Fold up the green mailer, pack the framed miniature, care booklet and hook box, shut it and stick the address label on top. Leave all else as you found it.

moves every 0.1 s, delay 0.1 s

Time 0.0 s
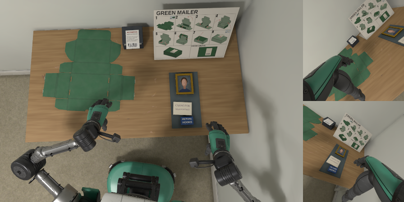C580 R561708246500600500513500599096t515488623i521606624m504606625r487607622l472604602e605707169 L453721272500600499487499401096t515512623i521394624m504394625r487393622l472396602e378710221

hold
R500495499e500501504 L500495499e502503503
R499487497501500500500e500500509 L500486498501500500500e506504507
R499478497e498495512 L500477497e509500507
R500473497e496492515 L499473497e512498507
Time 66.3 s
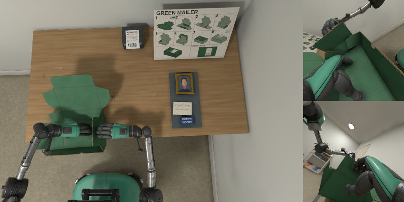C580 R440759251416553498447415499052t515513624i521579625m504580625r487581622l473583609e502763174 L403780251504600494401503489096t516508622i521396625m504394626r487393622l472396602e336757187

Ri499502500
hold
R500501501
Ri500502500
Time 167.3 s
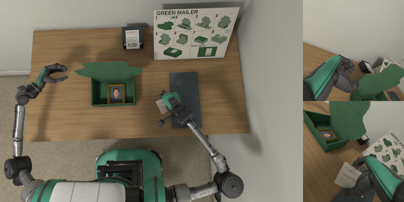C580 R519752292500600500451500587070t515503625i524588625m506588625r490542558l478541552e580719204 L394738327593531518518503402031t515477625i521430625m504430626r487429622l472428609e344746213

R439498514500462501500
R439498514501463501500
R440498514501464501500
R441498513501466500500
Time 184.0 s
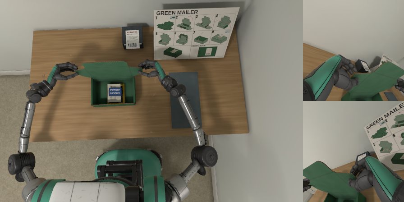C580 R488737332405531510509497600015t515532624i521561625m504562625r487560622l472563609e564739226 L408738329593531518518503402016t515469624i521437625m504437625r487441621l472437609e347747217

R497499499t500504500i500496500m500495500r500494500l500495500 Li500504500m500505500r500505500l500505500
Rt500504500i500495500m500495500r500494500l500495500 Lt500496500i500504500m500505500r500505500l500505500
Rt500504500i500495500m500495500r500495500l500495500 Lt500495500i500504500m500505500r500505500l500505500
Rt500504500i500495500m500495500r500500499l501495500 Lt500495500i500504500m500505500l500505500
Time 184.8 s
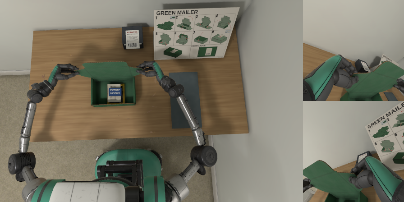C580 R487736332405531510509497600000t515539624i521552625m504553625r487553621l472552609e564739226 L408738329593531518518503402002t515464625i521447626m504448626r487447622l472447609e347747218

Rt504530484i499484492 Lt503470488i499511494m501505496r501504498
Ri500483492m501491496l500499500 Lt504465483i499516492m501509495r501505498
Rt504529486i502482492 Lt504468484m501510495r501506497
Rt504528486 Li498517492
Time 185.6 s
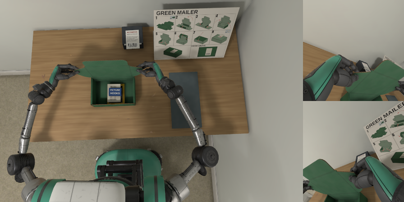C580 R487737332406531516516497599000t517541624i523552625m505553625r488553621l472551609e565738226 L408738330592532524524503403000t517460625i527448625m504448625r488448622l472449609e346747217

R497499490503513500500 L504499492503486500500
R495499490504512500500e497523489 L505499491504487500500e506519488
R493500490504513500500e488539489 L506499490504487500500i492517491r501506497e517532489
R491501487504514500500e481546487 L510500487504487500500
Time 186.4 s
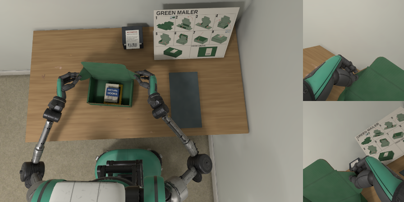C580 R484736324418529550549487586000t517541623i524553625m505553625r488553621l472551609e562753215 L412738322577529557556513418000t517460624i523446625m504449625r488453620l472449609e353762206

R491500493t500519492i497487495m500494497r500498499 L510501494501500500500t501478491i498513494m500506497
R490500494501499499500t500505499i499497499m500499500r500499500 L511501493501501502500t500495498i499504499m500502499
R490501493501499498500t500499500i500501500m500501500r500501500l500501500 L512502492500503503500t499500500i500500499m501500500r499499500l500499500
R490502492501498497500t500498500m500502500r500503500l500502500 L512502492500504504500t499501500i500500499m501499500r499498500l500498500
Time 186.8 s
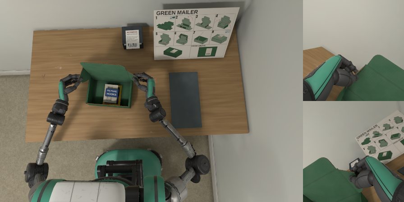C580 R482737321420529552550485585000t516541624i524555626m505553625r488552621l472551609e560757213 L414738319574529560559516420001t518462625i523443626m504447625r488453619l472449609e356765204

R491502492501497496500t501500500i500498499m500500499r500501500l500501500 L511501493500504504500t499498499i500502499m500500499l500499500
R492501493501497497500t501500500i500499500m500501500r500501500l500501500 L509501494500504503500t499500499i500501500m500499500r500498500l500498500
R492500495500497498500t500497499i500503499m500504500r500504500l500503500 L509501495500504501500t499503499i500497500m500496500r500496500l500496500
R491500495499497499500t499489500i501511499m500509500r500511501l501516500 L510501496499504500500t499510500i500490500m500489501r500489501l500487500
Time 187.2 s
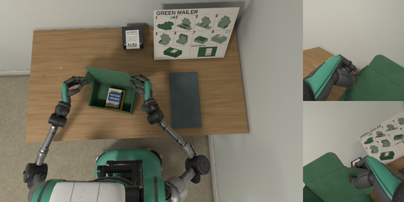C580 R479737318420532550546481587002t517539624i524555626m505555625r488554621l472553609e560757213 L418738316576532557554518418002t517462624i523443625m504447625r487451619l473447609e355765203

R491500496498496500500t499494500i499505499m500504500r500505501l501510500 L511500497498504500500t499505500i499495500m500495500r500492502l500493500
R490501496498496500500t499492501i498507501m500507501r500508501l501510499 L510500497498504501500t499507500i499492500m500492500r500490502l499490500
R490501497498496500500t499492501i498508501m499509501r500509500l500509500 L510500497499504500500t499508500i498490499m500491500r500487501l500491500
R490500498499497500500i498507500m499509500r500506499 L509500498499504500500i498490499m499489500r500490500l500491500
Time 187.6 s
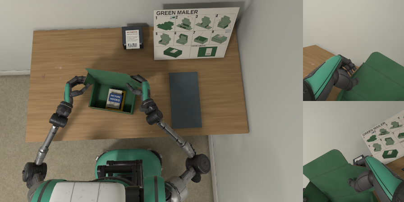C580 R475737316417534545542483589019t516530624i523564626m505563625r488564622l473565609e560756214 L422739315578534552549517415020t516470624i522432626m504437625r487439621l472436609e354764205

R494500499499497499500t500498500i499501499m499503499l500502500 L505500500498504501500t499502500i498497499m499495500r500496500l500497500
R505500502498496494500m500499500r500499500 L493499502497504507500i499502500
R516499505497494488500t500502500i499496500m500497500l500498500 L482499503496506512500t500498500i500506500m500503500l500501500
R523498508496492486500 L476498506495509514500i500507500m500503500e467456506
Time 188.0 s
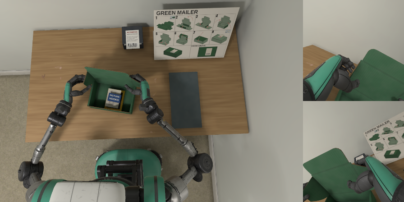C580 R475737316417539540536483592027t515526624i521567625m504568625r488568621l473569609e562752216 L422739315579540546543517411031t515474624i520425625m503430625r487433621l472431609e351760206

R526498510494489488500 L475498508493511511500i500506500m500503500
R524498513491487493500i500501500 L476498511490514506500i501504500
R521498515489485497500i500501500 L479499513488516502500i501503500
R517499516488484500500 L482498515488516499500
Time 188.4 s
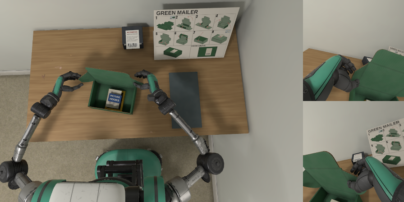C580 R485738319419554521518489598026t515526625i521566625m504567625r488568622l472569609e570736219 L412739318579555527525510404026t515473624i520432625m504433625r487433621l472431609e340744210

R514499516488484503500 L486499514489516496500
R509500515489484506500 L490500513490516493500i500500501
R506500514491485509500t500501499 L493500513492516490500
R503501513493486512500 L496501513494514487500
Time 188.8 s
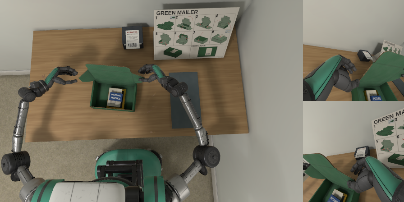C580 R490737325414551492495506600026t515526625i521567625m504567625r488568622l472569609e565734227 L406739323586550499502494400025t515473624i521433625m504433625r487433621l472431609e344741219

R501502513494487515500t499502499 L499502513496513485500
R499502513495487517500 L501503513496512483500
R498503513495488518500 L501502513496512482500
R497504513494488517500 L501503513496512483500
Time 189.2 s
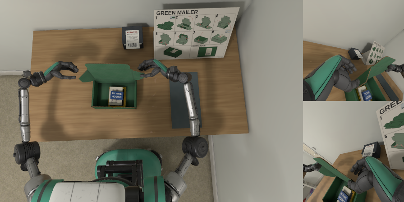C580 R490737330409529471473510596025t515527624i521567625m504567625r488568622l472569609e554739237 L406739327594528479481489402025t515473624i521433626m504433625r487433621l472431609e355742230

R497503511495489515500t500501500 L501503511497511485500
R498501506497494509500 L501501506498506491500
hold
Rt500501501
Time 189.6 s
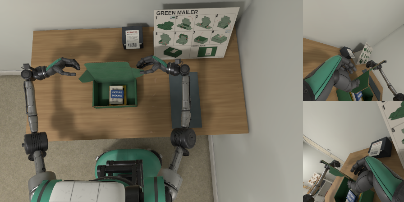C580 R489738333410511459459510591025t515527624i521567625m504567625r488568622l472569609e540737246 L407739331594511466467490406025t515473624i521433626m504433625r487433621l472431609e367738241

L500500499
R500501500500500500500t501500500
R500501501
hold
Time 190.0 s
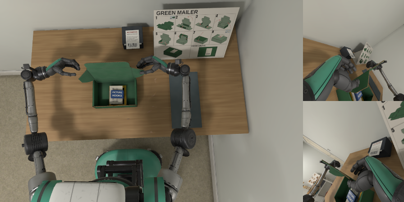C580 R489738333410511459460510591025t515527625i521567625m504567625r488568622l472569609e540737246 L407739330594511467468490406025t515473624i521433626m504433625r487433621l472431609e367738241

L500500500
hold
Rt499500500 L500500500
hold
Ri500499500m500499500r500499500l500499500
R501499498501506498500t500503500i500498500r500494500l500494500
R502498495503513495500t501509498i500495499m500498499
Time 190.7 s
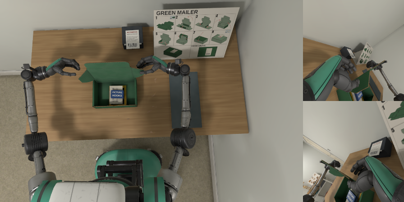C580 R489738333410511459460510591025t515527624i521567625m504567625r488568622l472569609e540737247 L406739331594511467468490406025t515473624i521433626m504433625r487433621l472431609e367738241

R503497492504517494500t502515496i500492498m500496499r500499500l500499500
R502496492505518494500t501515496i500492498m500496499r500497500l500497500
R501496492505519494500t502519493i500491497m500494498e534503469
R500497492505519493500t502521491i500489496m500493498
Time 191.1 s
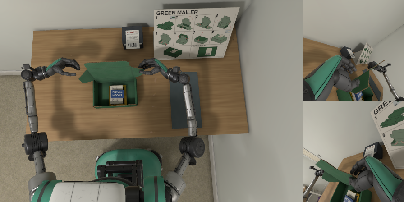C580 R490737331404520480481507598008t516539622i521559624m504563624r488563622l472565609e553743235 L407739331594511467468490406025t515473624i521433626m504433625r487433621l472431609e367738241

R500497492505519493500t502518491
R500496493505518494500t502517492i499486495m501494499r500497500l500497500
R500496494503512496500i499485495m501494498r500496500l500497500
R499497497502505499500t502517492i499484494m501493497l500496500
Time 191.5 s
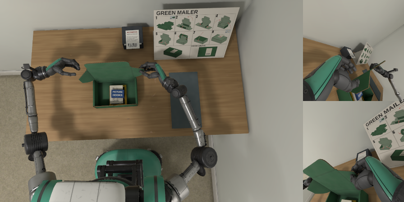C580 R490737330405530509510501600000t516546619i521558624m504559624r488560622l472562609e565740224 L407739331594511467468490406025t515473624i521433626m504433625r487433621l472431609e367738241

Rt503518491m500493497r500495498
R500500500t503519491i499484494r500495498l501497500
Rm500493498
hold
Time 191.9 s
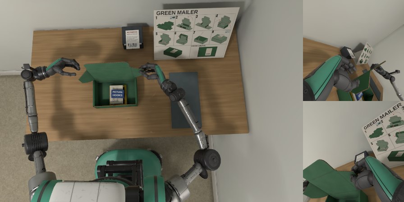C580 R489736329406531514514499599000t516545620i521556624m504557624r487558622l472557609e567738222 L407739331594511467468490406025t515473624i521433626m504433625r487433621l472431609e367738241

Rt503521490i498483493m500492497l500499500
hold
hold
Rt504523489l500499500
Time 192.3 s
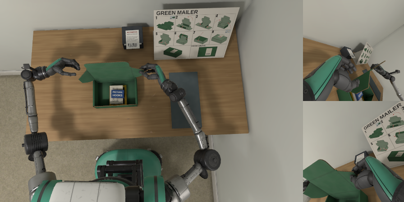C580 R490736329406531514514499599000t515544621i518556625m504557624r487557622l473556609e567738222 L407739331594511467468490406025t515473624i521433626m504433625r487433621l472431609e367738241

hold
hold
hold
Ri502482492m501491496
hold
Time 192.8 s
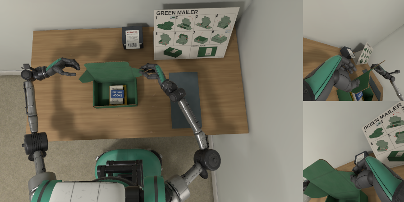C580 R490736329406531514514499599000t515545621i518556625m504557625r487557622l473555609e567738222 L407739331594511467468490406025t515473624i521433626m504433625r487433621l472431609e367738241

R499500499
hold
R499499499
hold
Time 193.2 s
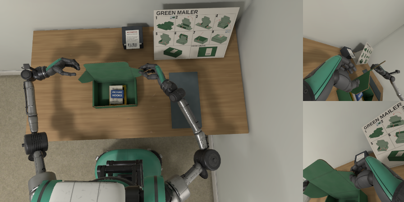C580 R489736329406531514514499599000t517544622i524556625m504556625r487557621l473555609e567738222 L407739331594511467468490406025t515473624i521433626m504433625r487433621l472431609e367738241

hold
L508499495
L516498490501499500500
Rt502523488r501498499 L520498490
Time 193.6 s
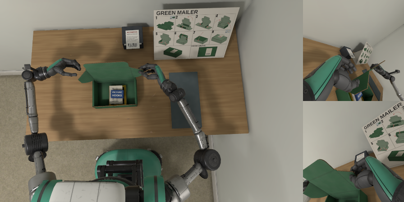C580 R489736329406531514514499599000t517544622i524556625m504556625r487557621l473555609e567738222 L409739330594511467468490406025t515473624i521433626m504433625r487433621l472431609e366739240

L521498494501498500500
L521499498501497500500
L520500501501496500500t500498500i500504500m500503500r500502500l500503500
L519499502501494500500t500496500i500506500m500505500r500504500l500505500
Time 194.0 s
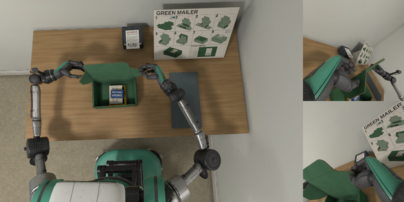C580 R489736329406531514514499599000t517544622i524556625m504557625r488557622l473555609e567738222 L417739328595512470471492405025t515473624i521433626m504433625r487433621l472431609e365746236

L519500501501490500500t500496500r500505500l500505500
L518499499502486500500t500496500m500504500
Ri496481491m500491495r500498500 L517499498502483500500t501494499i500504499m501501500r500507500l500507500
L519500497502482500500t503482495i500509497m501504499r500506500e486511479
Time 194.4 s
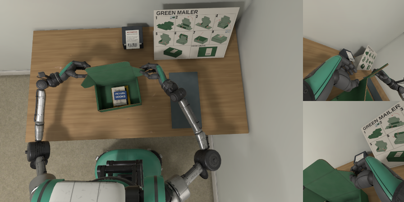C580 R491736329406531515515499599000t517544622i524556625m504556624r488556621l473555609e567738222 L424738329598513486487494401019t513473625i521439626m504438625r487438621l472436609e363751231

R492500498499499500500m501492496r500497499 L519500497502484500500t505470489i499515494m501507497r500506500l500506500
Ri497481491m501494497r500496499 L514500498502490500500t505467486i499516493m500508496
R493501498t502527486i498484494m501493498l500499500 Lt504478490i499511495m500506497l500502500
L500500500t503490496i500508497m500502500r500501500
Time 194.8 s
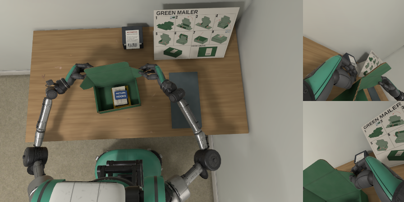C580 R489736329406531514515500599000t516543622i518555624m504555624r488554621l473555609e567738222 L429738329599514504505496400000t514453619i520447623m504445622r487445621l472443609e359754225

Lt501513505i501495502m500497503r500502500l500503500
Rt504526487i499484493m501492496r501496498l500499500 Lt501508505i501498502m500500503r500504500l500504500
Li501499502m500501502
Lt500500502i500502501m500504501
